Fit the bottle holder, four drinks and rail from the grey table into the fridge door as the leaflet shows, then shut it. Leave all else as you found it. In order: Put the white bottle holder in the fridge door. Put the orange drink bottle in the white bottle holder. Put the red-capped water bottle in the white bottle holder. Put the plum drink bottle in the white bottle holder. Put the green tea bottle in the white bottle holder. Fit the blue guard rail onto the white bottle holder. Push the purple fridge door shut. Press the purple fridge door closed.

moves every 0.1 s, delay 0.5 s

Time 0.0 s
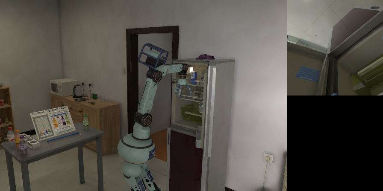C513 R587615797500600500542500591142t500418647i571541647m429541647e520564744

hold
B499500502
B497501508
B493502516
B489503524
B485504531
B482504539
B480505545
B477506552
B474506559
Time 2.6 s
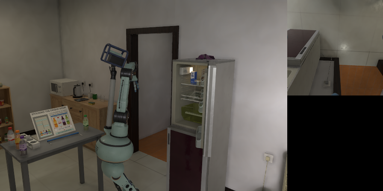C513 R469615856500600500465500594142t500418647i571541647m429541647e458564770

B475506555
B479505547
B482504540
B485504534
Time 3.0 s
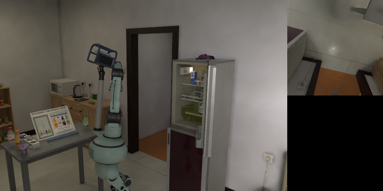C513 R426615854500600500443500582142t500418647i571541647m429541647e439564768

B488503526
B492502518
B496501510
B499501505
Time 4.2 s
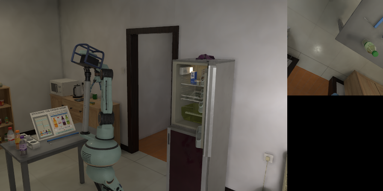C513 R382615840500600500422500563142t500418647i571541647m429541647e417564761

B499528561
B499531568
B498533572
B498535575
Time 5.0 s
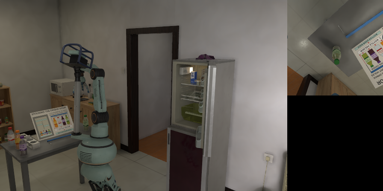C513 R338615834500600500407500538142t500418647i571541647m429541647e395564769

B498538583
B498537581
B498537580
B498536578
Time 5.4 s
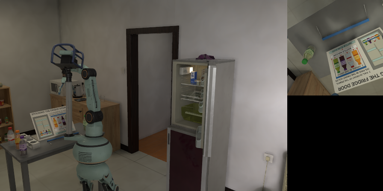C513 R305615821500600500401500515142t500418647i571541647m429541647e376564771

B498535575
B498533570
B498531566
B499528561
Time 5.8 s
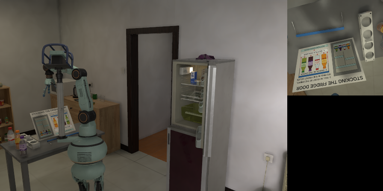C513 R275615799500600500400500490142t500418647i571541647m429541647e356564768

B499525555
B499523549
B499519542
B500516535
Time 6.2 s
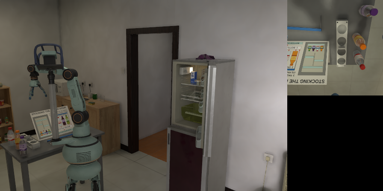C513 R253615772500600500405500468142t500418647i571541647m429541647e338564761

B500512527
B500509519
B500506512
hold
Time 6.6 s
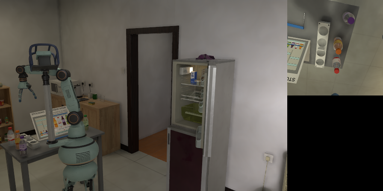C513 R240615750500600500412500452142t500418647i571541647m429541647e327564753

hold
hold
hold
hold
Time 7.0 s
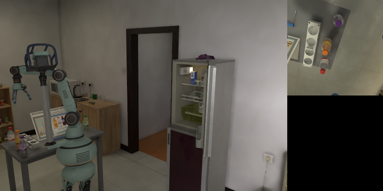C513 R236615737500600500417500444142t500418647i571541647m429541647e322564748

R499501499t500501500i499500500m501500500
R497504499500503499500t500512500i490494500m510494500
R496505499500504499500
Rt500511499i491495499m509495499
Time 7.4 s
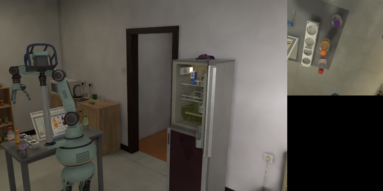C513 R236615736500600500417500444142t500418647i571541647m429541647e321564748

Rt500507499i491495499m509495499
Rt500506500i490495500m510495500
Rt500505500i490494500m510494500
Rt500506500i489494500m511494500
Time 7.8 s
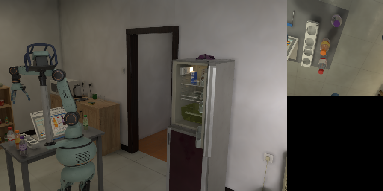C513 R235615736500600500416500445142t500421647i568539647m432539647e320564748

Rt500507500i490494500m510494500
Rt500508500i490494500m510494500
Rt500508500i490494500m510494500
Rt500508500i490494500m510494500
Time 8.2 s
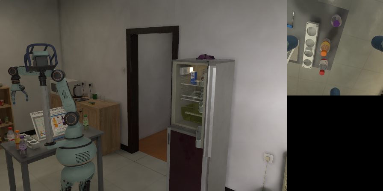C513 R235616736501600500415501447113t500434646i555532646m445532646e320565748

Rt500509500i490494500m510494500
Rt500510500i490494500m510494500
Rt500512500i496497500m504497500
Rt500512500i496497500m504497500
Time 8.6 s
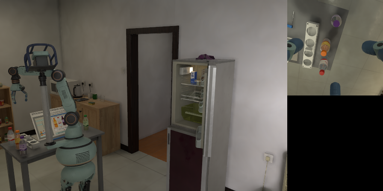C513 R234616736501600500415501447092t500441646i545526647m455526647e320564748

Rt500512500
Rt500503499i493496498m507496498
Rt500500501i499500500m501500500
R500498503499498501500t500504499i494497498m506497498
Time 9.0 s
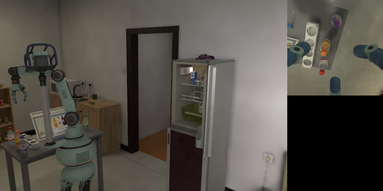C513 R234616736501600500415501447068t500451647i533519647m467519647e320564748

R499496506497495503500t500513497i488493496m512493496
R498494511496492506500t500503499i497499499m503499499
R496494515495489509500t500499501i505503502m495503502
R490504520494485510500t500495502
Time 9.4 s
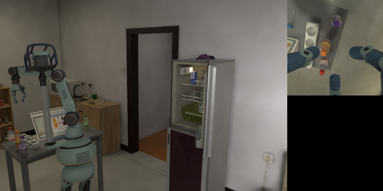C513 R234616736501600500415501447050t500466647i528516647m472516647e320564748

R483519526493481509500
R477536529493480507500
R475549529494482506500
R477554529495484506500
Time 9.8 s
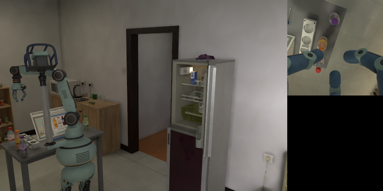C513 R234615737498600497418496442033t500473645i520511644m480511644e322564749

R480554531496485508500
R483553536497486509500
R486551542499488510500
R488547547500490509500
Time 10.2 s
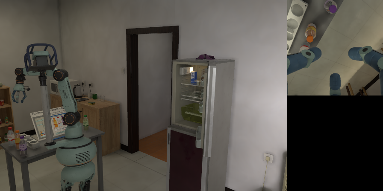C513 R227622748487598483439478424046t500469647i527516647m473516647e322564752

R492545550501492507500
R494544550501493506500
R497546548501494505500
R499548543501495504500
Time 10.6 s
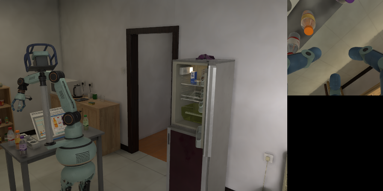C513 R217645762482594472461467414047t500469647i527516647m473516647e311568758

R501551536501496504500
R501550524501497503500
R501546512
R501537504
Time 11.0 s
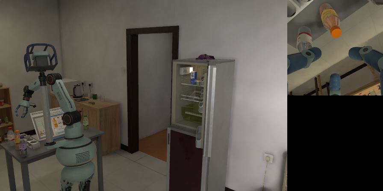C513 R213665783475592469477463410047t500469647i527516647m473516647e302575768

R500526499
R500516498
hold
hold
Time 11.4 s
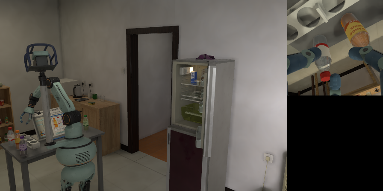C513 R212687798472590467485463408047t500469647i527516647m473516647e293586779

R500501500t500501500i499499500m501499500
R500511500t500505500i496497500m504497500
R501521500
R501527500t500505500i495498500m505498500
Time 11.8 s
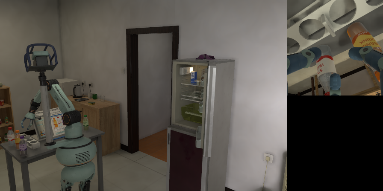C513 R212699799472591468486463408047t500469647i527516647m473516647e289591782

R501528500t500505500i495498500m505498500
R501528500t500505499i493496498m507496498
R500525500501500500500t500502500i498499500m502499500
R500522501t500507497i491494496m509494496
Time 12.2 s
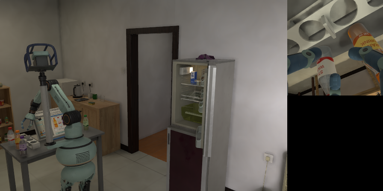C513 R213701799472591468486463408044t500470647i526515647m474515647e289591783

R500518500t500500501i501501501m499501501
R500510500t500499501i502501501
R500504500
hold
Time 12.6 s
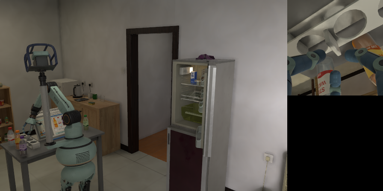C513 R213713799472591468486463408031t500476646i520512646m480512646e285597786

hold
R501498500t500505500i496498500m504497500
R501498501500500501500
Rt500506500i496497500m505497500
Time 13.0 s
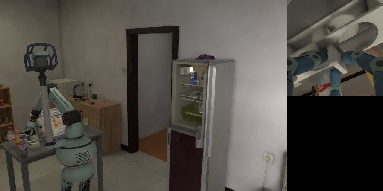C513 R213721799473591468486464408025t500479646i517510646m483510646e282601787

R500500500t500505500i496497500m505497500
Rt500505500i496497500m505497500
Rt500505500i495498500m505497500
Rt500505500i499500500m505497500
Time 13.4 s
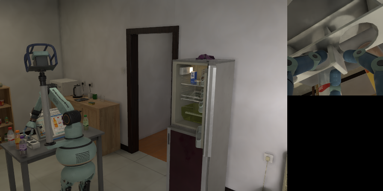C513 R213721799472591469486464408026t500480647i518511647m482510647e282601787

Rt500506500m505497500
Rt500500499m506497499
R500500500m506497499
Rt500506497i492495496m507497496
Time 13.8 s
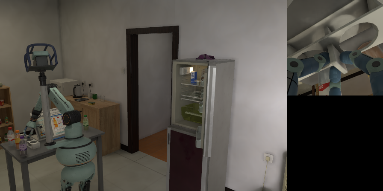C513 R213721799472591469486464408014t500486647i514508647m488507647e282601787

Rt500515494i482489490m516491489
Rt500521489i473485482m524487481
R500499500t500515492i478488486m519490486
R500494500t500513492i480489487m518491487
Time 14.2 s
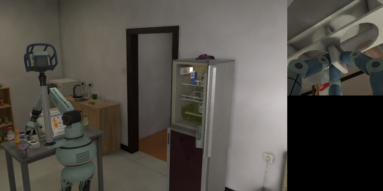C513 R213721799472591469486464408009t500489647i515509647m492504647e282601787

R500488500
R500483500
R500480500
R500482500t500515491i477487485m520490485
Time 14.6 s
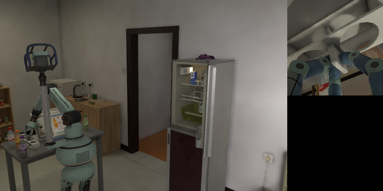C513 R213721799472591468486464408003t500493646i513507647m494503646e282601787

R500487500t500517490i475486483m522489483
R500493500t500519488i472485480m524487480
hold
hold
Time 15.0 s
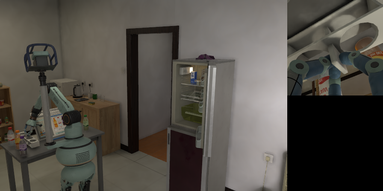C513 R213715799471591469486464408003t500493645i513508647m494503646e284599786

Ri473485480
R500498500i473485481
R500490500
R500479500
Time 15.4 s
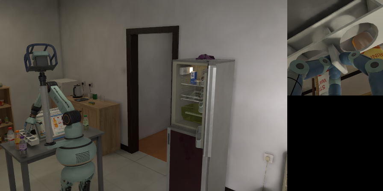C513 R213711799472591469486464408002t500493645i513508647m494503646e286595785

R500466500
R501457499
R503448497
R507443493499499500500
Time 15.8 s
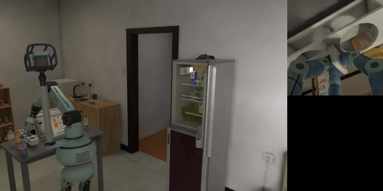C513 R213710799472591468486464408002t500493645i513508647m494503646e286595785

R520448482499498500500
R534456472499497500500
R545464471499501499500
R551469476499506499500
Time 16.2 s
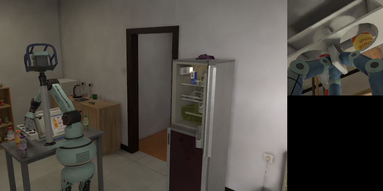C513 R213697799471591469486464408002t500493645i513508647m494502646e291589782

R553477488499513498500
R553485499498520498500
R547494510498524498500
R540500517499525497500
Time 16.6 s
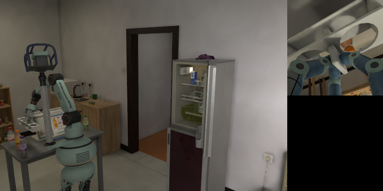C513 R224673791472590468488463408002t500493645i512508647m494502646e304576772

R534503521500525497500
R531505523500525497500
R531506525501526498500
R530507527501526498500
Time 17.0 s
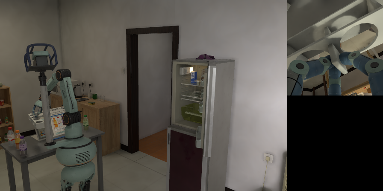C513 R244664787467590472470462412002t500493645i512508647m494502646e326565760

R531507528501526498500
R530507528501525498500
R531508528501525498500
R533508529501525499500
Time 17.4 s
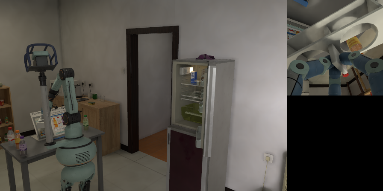C513 R261665797461591487436463433002t500493645i512508647m494502646e336562753

R534508528501526499500
R536508528501526499500
R537508527500526499500
R539507526500526499500
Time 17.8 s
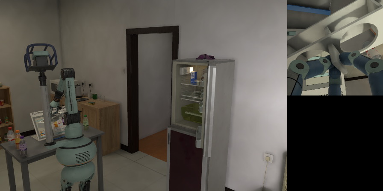C513 R274668810461592503415465462002t500493645i512508647m494502646e339562749

R541507525501526499500
R543507523501526499500
R545507521500526499500
R547507520500526499500
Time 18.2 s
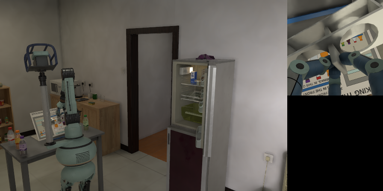C513 R289672823465592518406465496002t500493645i512508647m494502646e339561748

R549507518500526499500
R551506516500526499500
R553504514500526498500
R554504513501526498500
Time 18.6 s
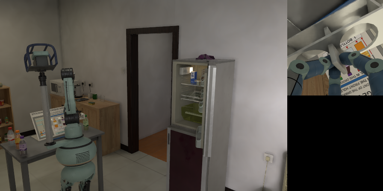C513 R307675833474592529412465531002t500493645i512508647m494502646e338562749

R556504511501526499500
R559503508501526499500
R562502506501526498500
R561501504500525498500
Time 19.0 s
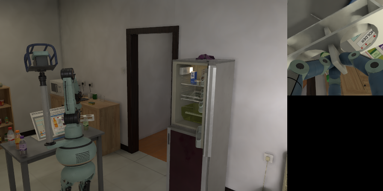C513 R328677841487592536430466563002t500493645i512508647m494502646e337562752

R563501502500526499500
R565501499501526499500
R566501496500526499500
R564501494500526499500
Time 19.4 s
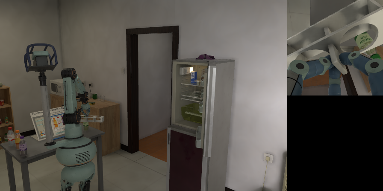C513 R353679846503592539458465584002t500493645i512508647m494502646e338563757

R564501492500526499500
R565500490500525499500
R566500488500525498500
R566501487500524498500
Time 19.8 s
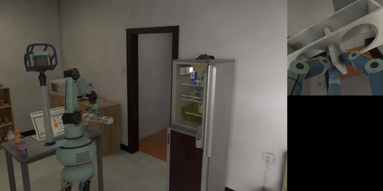C513 R377679847516592537488465593002t500493645i512508647m494502646e342564764

R565500486500523497500
R564500485500522496500
R564499484501521494500
R564499483501520493500
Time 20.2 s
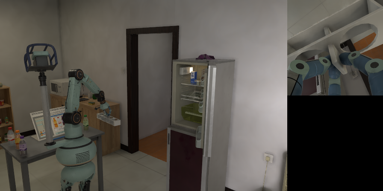C513 R405679844528592528523465591002t500493645i512508647m494502646e350566771

R561498483501517493500
R559497483501516492500
R551497484501514492500
R541497487501511493500
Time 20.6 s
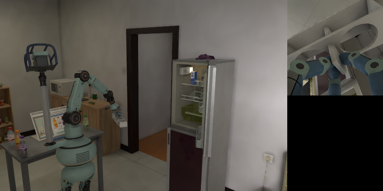C513 R437679837539591516554463576002t500493645i512508647m494502646e361570777

R531497490501508494500
R522498493500505496500
R511500496500502498500
R504500499
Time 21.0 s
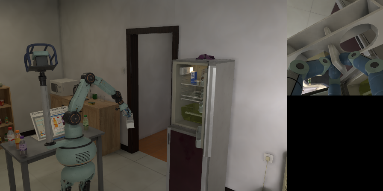C513 R463678830551586506568456559002t500493645i512508647m494502646e373575781

R500499500500500499500
hold
hold
R500500500
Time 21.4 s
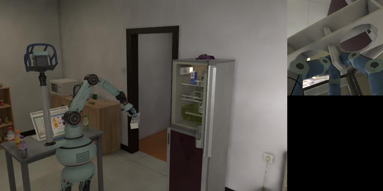C513 R475677826556583501570452552002t500493645i512508647m494502646e380579783

B498497499
B494493496
B490489494
B486485492
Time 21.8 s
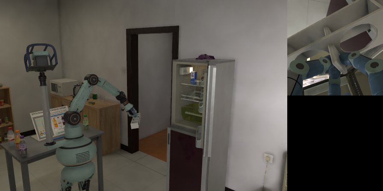C513 R476677826557582501570451552002t500493645i512508647m494502646e380579783

B482481489
B479477487
B476474485
B473471484
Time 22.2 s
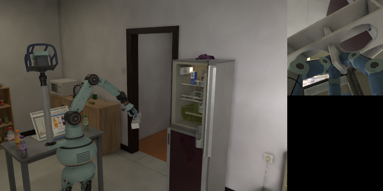C513 R478677825557582501570451551002t500493645i512508647m494502646e382579782

B470468482
B468466481
B466465480
B466464480
